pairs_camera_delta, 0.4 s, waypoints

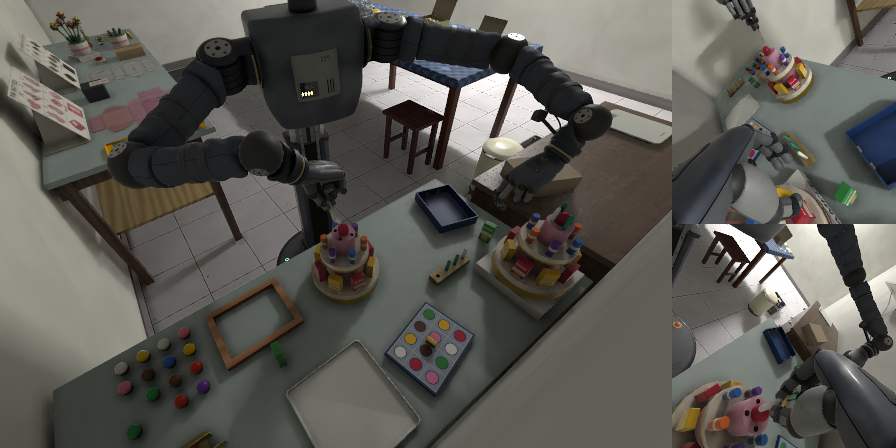R -14 -47 694, 26 72 65, 67 -62 41, 0, tips 15 37 124, 16 56 126, 6 44 68, -10 41 61, -21 40 55. L 437 -58 778, 5 68 73, 93 -29 21, 36, tips 15 -21 125, 24 -72 125, 7 -72 125, -10 -41 66, -21 -39 59. Base. Camera 740, -5 -69 -73

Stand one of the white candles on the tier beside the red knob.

R: position x=+0 y=+8 z=+9 rotation rx=+0.3 ry=-0.4 rz=+0.1 grip=+1 thumb thumb_x=+0 thumb_y=+4 thumb_z=-1 index index_x=+0 index_y=-4 index_z=-2 middle middle_x=+0 middle_y=+0 middle_z=+0 ring ring_x=+0 ring_y=+0 ring_z=+0 little little_x=+0 little_y=+0 little_z=+0 | L: position x=+1 y=+1 z=+0 grip=+1 thumb thumb_x=+0 thumb_y=+1 thumb_z=+0 index index_x=+0 index_y=-1 index_z=+0 middle middle_x=+0 middle_y=+0 middle_z=+0 little little_x=+0 little_y=+0 little_z=+0 | base forward=+0 left=+0 turn_left=+0.0
